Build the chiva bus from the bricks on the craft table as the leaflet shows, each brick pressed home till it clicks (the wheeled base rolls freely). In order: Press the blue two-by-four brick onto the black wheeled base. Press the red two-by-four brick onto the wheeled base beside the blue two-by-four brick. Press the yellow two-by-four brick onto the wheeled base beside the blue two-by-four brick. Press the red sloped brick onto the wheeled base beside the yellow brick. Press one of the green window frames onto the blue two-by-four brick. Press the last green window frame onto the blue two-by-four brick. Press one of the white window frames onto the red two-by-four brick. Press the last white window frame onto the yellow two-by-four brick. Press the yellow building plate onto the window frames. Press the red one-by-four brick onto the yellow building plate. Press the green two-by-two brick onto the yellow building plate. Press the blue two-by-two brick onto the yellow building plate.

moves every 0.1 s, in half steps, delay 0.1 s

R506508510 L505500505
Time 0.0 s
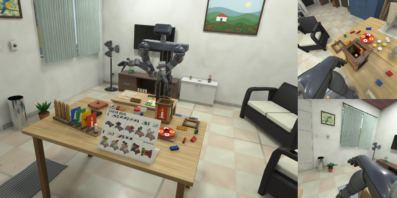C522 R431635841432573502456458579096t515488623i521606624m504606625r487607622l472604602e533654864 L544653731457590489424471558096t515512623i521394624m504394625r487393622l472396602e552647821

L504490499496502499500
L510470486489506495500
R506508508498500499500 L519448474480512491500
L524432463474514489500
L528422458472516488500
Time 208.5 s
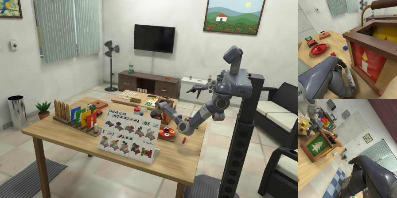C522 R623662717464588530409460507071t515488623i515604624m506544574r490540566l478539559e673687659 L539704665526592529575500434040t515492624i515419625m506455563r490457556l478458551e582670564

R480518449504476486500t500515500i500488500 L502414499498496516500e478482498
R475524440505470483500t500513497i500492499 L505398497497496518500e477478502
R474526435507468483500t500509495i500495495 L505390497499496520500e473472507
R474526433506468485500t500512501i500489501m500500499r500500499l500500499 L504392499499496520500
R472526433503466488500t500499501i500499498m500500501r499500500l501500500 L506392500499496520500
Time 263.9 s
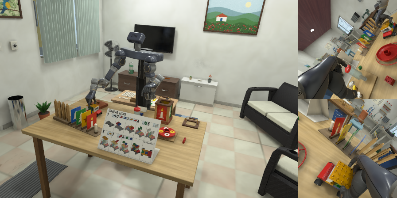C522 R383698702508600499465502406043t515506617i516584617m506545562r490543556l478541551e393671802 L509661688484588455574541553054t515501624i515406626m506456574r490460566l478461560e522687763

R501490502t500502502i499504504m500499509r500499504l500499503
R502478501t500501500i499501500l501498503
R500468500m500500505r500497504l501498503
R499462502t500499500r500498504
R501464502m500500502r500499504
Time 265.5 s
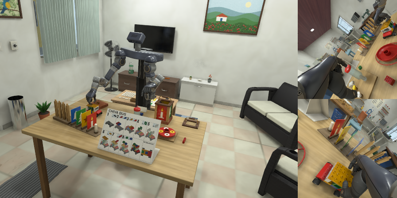C522 R384694702501600500465500406023t516520607i516574608m506543574r490540566l478539560e392670801 L509662688484588455574541553054t515501624i515406626m506456574r490460566l478461560e521687764

Rt500505499i501493498m500500498r500500498l501500498
Rt500501500i500499500m500500501r499500500l501500500
Rt501506499i501494499m500500499r500500499l500500499
R499500502t501500500i500502501m500500501r500500501l500500501
R499508502
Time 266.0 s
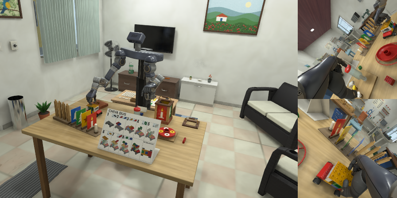C522 R384695702500600500466500406017t517524606i517568607m506543573r490540565l479539559e392670801 L509662688484588455574541553054t515501624i515406626m506456574r490460566l478461560e521687764

R499516502i499504501
R499516502
R499512502
R501510502
R501514504500502500500
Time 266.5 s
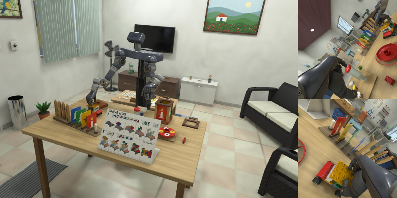C522 R383698702500600500466500406019t517523606i517571607m506543574r490540566l479539559e393671801 L509662688484588455574541553054t515501624i515406626m506456574r490460566l478461560e521687764

R501518504
R501522504 L499500502
R501526504i499502503
R501530504
R500534506t499499501i499502504
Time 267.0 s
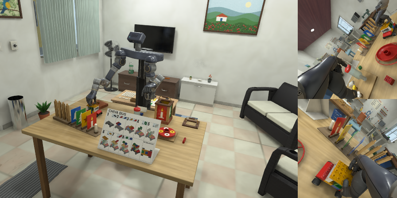C522 R383698702499600497465497406019t517523605i517570605m506543574r490540566l479539559e394671802 L510662688484588455574541553054t515501624i515406626m506456574r490460566l478461560e521687764

R500540506i499503505
R500544506t500499502i499503505
R500546506i499503505
R500548506t500498503i499504505
hold
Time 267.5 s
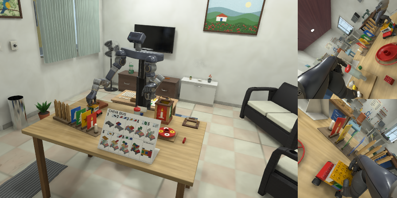C522 R383699702499600497465497406018t517523604i517571606m506543574r490540566l479539559e394672802 L510661689484588455574541553054t515501624i515406626m506456574r490460566l478461560e521687764

Rt500498504i499504506
Rt500497504
R500546506
R500536506t500497505i499505506
R500524506i498506506
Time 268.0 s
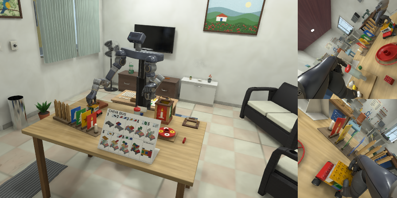C522 R383698702499600497465497406019t517523605i517570607m506543574r490540566l479539559e394672802 L510662689484588455574541553054t515501624i515406626m506456574r490460566l478461560e521687764

R500514506t500497505
R502504507i498507505
R502494507t500496502e492492498
R501482504i498507503
R499460502t500500499i499505501
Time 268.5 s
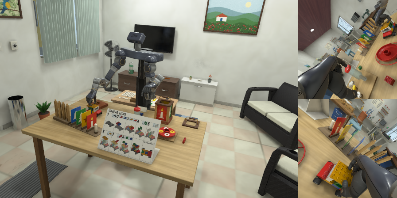C522 R383697702500600500465500406023t516520610i516574612m506543574r490540566l479539559e393671801 L509662688484588455574541553054t515501624i515406626m506456574r490460566l478461560e521687764

R501446502t500502497i500498497
R503462503i501495496
Ri501495496
R499498502
hold
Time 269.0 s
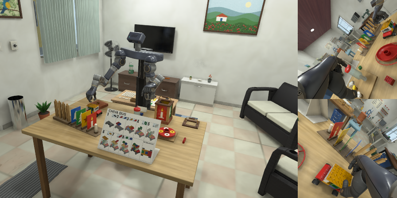C522 R384689702500600500465500406021t517522607i517572608m506543574r490540566l479539559e391668799 L509662688484588455574541553054t515501624i515406626m506456574r490460566l478461560e521687764

hold
hold
R497496520493500504500 L501468502
R493490542483500510500 L499434502
R489482565478500515500 L501422504
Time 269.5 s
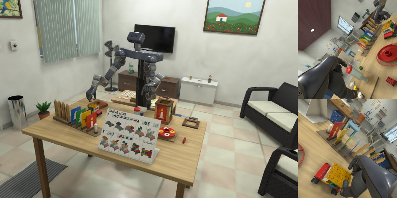C522 R383688705498600496465495406020t516522607i517572608m506543574r490540566l479539559e391669801 L509657688484588455574541554054t515501624i515406626m506456574r490460566l478461560e524687761

R484478583473500516500 L501424504
R479476594475500516500 L499424502e586456425
R478474598479500515500 L499430502e576450431
R478474598484500514500 L499458502e542468459
R476476597488502513500 L499486502e512490487
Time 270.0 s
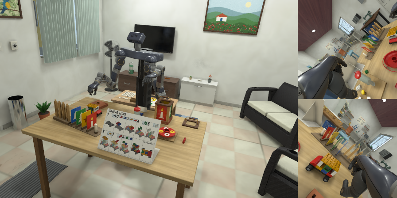C522 R377681728483595474468469410020t516522607i517572608m506543574r490540566l479539559e408683825 L509637688484588455574540554054t515501624i515406626m506456574r490460566l478461560e548676740

R475476597497502510500
R477474595504502507500
R477474595507502506500 L499500502498500499500
R477476595507502504500
R477476595507500506500
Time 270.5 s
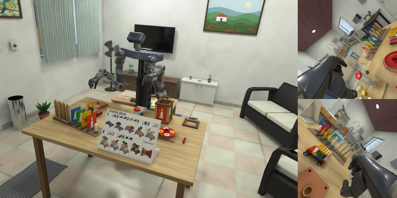C522 R371674754474593473468465412020t516522607i517572608m506543574r490540566l479539559e429687831 L509637688484588455574541553054t515501624i515406626m506456574r490460566l478461560e549675739

R475474597507500506500
R475474597505502505500
R476476597500502506500
R476476597496500507500
R477474593496500509500
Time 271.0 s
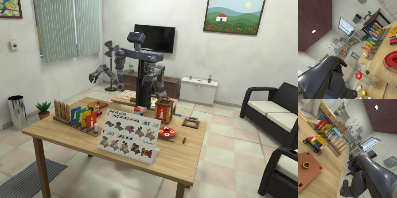C522 R364666780467591475469465412020t516522607i517572608m506543574r490540566l479539559e432687830 L509637688484588455574541553054t515501624i515406626m506456574r490460566l478461560e549675739

R481478580496500507500
R485484564495500505500
R489490541497500503500
R494494521499500502500
R499498510
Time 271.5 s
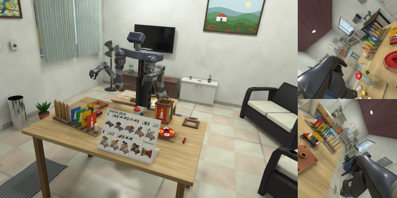C522 R360661797461588472471459413020t516522607i517572608m506543574r490540566l479539559e429687831 L509637688484588455574541553054t515501624i515406626m506456574r490460566l478461560e549675739

hold
hold
hold
B494504505
B484512513
B473521521
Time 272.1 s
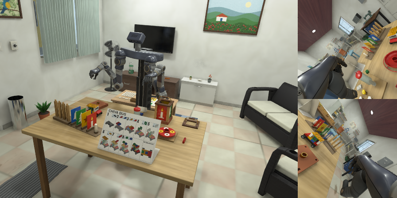C522 R361662796462588472472460413020t516522607i517572608m506543574r490540566l479539559e429687831 L511637689485588455574540554054t515501624i515406626m506456574r490460566l478461560e550675740

B464527528
B456532533
B452534536
B452534537
B455532536
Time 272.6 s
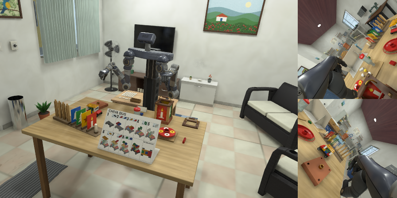C522 R391661791465588467482460410020t516522607i517572608m506543574r490540566l479539559e452687833 L554637702490588453566541563054t515501624i515406626m506456574r490460566l478461560e582675755

B460529532
B467524526
B474518516
B484510508
R490504529496500499500 B494504505
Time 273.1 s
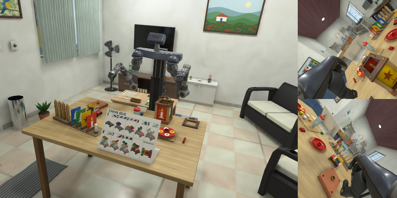C522 R415661785469588465491461408020t516522607i517572608m506543574r490540566l479539559e473687837 L585638712495588453560540569054t515501624i515406626m506456574r490460566l478461560e612675773

B503508503
R512498509 B510521503
B515534504
B519544504
B521550504
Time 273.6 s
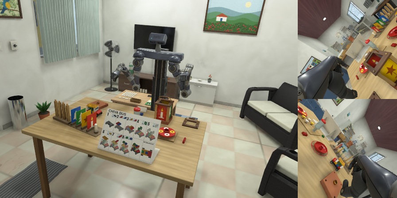C522 R425661780469587463493459409020t516522607i517572608m506543574r490540566l479539559e482687830 L597636710496587452559541570054t515501624i515406626m506456574r490460566l478461560e619675771

B523554504
B525557505
B526557505
B525556505
B523552505
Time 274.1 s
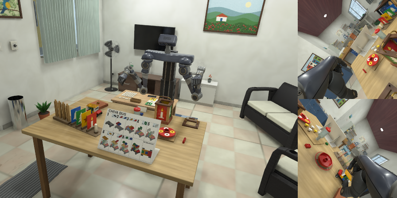C522 R448662753470588463494459409020t516522607i517572608m506543574r490540566l479539559e504687806 L620637685497588453558540571054t515501624i515406626m506456574r490460566l478461560e643675747

B520545505
B516536504
B511526502
B506516501
hold
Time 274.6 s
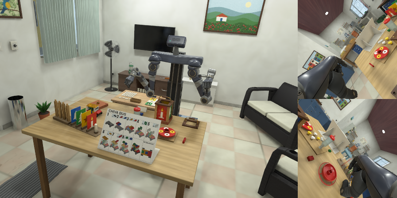C522 R465661735470588462496459409020t516522607i517572608m506543574r490540566l479539559e521687788 L639637670497588452557541571054t515501624i515406626m506456574r490460566l478461560e662675731

hold
hold
hold
hold
hold
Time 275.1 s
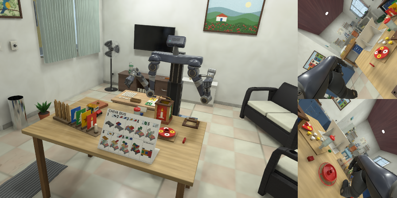C522 R465661736471588462495459409020t516522607i517572608m506543574r490540566l479539559e522687787 L638636671497588452557541571054t515501624i515406626m506456574r490460566l478461560e663675730

hold
hold
hold
L486510482502498501500t500503500i500497500
L471524459506498500500
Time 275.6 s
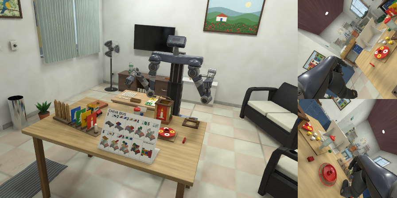C522 R465661735471588462496459409020t516522607i517572608m506543574r490540566l479539559e523687787 L639637670497588452557541572054t515501624i515406626m506456574r490460566l478461560e663675730

L458536439510498501500
L450544429510496501500
L446546424510496503500
L446546424508496502500
L447546426503496503500
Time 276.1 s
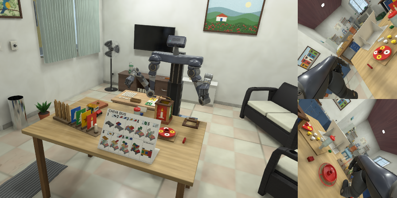C522 R465661735471588462496459409020t516522607i517572608m506543574r490540566l479539559e523687787 L626648652498592461554534577059t515504624i515403626m506456574r490460566l478461560e657677724

L447546426499494504500e478506488
L448546424499496504500e483502485
L448546424499496504500
L448546424497496505500
L448546424496496507500
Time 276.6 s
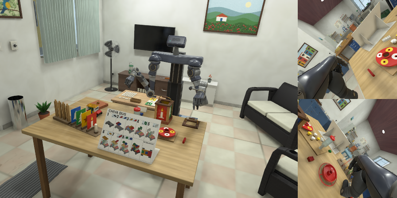C522 R465661735471588462496459409020t516522607i517572608m506543574r490540566l479539559e523687787 L610662631497593463551534579059t515504624i515403626m506456574r490460566l478461560e651677719

L448546424500496506500
L448548424503496505500
L451554427507496504500
L456562433514496502500
L465576445521494499500e485470448
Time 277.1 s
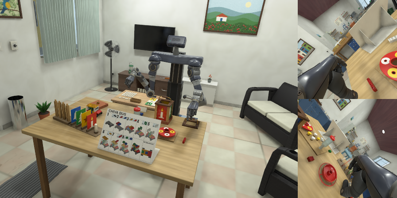C522 R465661735471588462496459409020t516522607i517572608m506543574r490540566l479539559e523687787 L596677610494594468547531583059t515504624i515403626m506456574r490460566l478461560e645674709

L476586458525494498500
L486590474530496497500
L493588486532496496500
L498574493526496496500
L501554498518496496500
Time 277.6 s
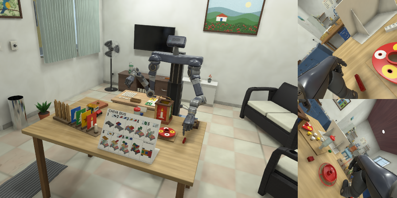C522 R465661735471588462496459409020t516522607i517572608m506543574r490540566l479539559e523687787 L591701603499600494544506590059t515504624i515403626m506456574r490460566l478461560e640667697

L502534501509498498500
L501518502
L501506502
hold
hold
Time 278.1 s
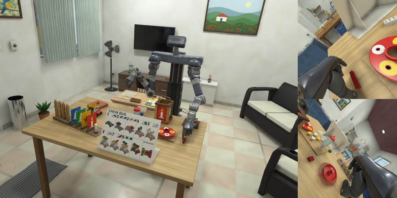C522 R465661735471588462496459409020t516522607i517572608m506543574r490540566l479539559e523687787 L591708603500600500543500590059t515504624i515403626m506456574r490460566l478461560e638666695

hold
L501512502500496500500t500496501i500502501
L503526505500492500500t500491501i500507501m500500499r500500499l501500499
L501532504t500496500i500502500m500500501r500501500l501500500
L501530502t500492501i500508501m500500498r500500499l501500499
L501524502t500504500i500497499m500500501r500500501l500500501
